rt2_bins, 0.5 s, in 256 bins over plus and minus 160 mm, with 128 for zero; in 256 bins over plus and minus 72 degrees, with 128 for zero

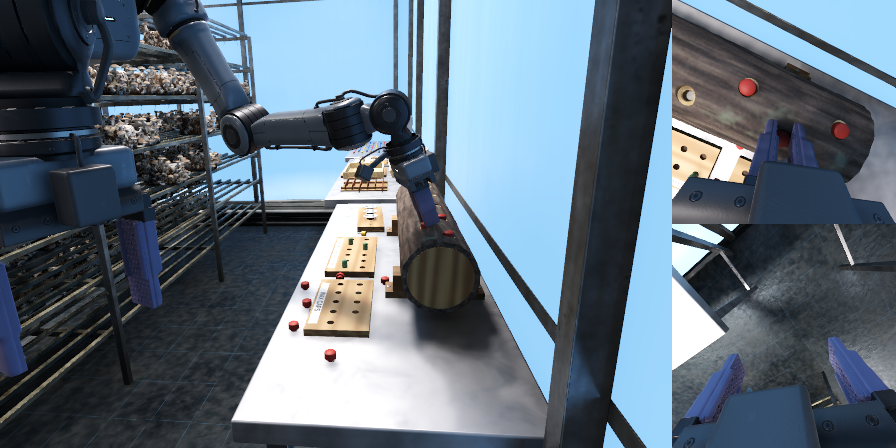R 547 -304 231, 0 0 -100, 0 -100 0, 94. L 607 308 162, 27 22 -94, 62 -79 0, 16. Base. Camera 860 -460 381, -49 83 -28, 86 50 -4

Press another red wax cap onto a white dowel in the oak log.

0 128 128 128 128 128 128 0 129 128 133 128 128 128 184 128 128 128
